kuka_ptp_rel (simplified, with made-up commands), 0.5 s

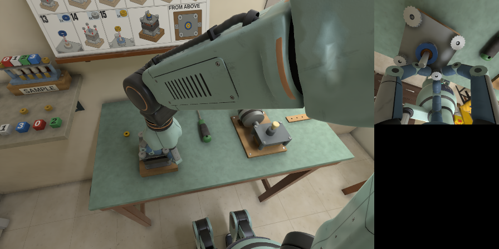R joints -36 -1 118 -9 54 134, 294 209 113, 0 0 -100, -6 -100 0, 24, tips 0 -20 132, 18 10 133, -17 10 132. Torso joints 150. Base. Camera 54 196 571, 57 -12 -81, -20 -98 0

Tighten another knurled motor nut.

PTP_REL {A1 -0.93, A2 -0.93, A3 -6.90, A4 0.96, A5 8.12, A6 -14.30}
GRIP(24.0)
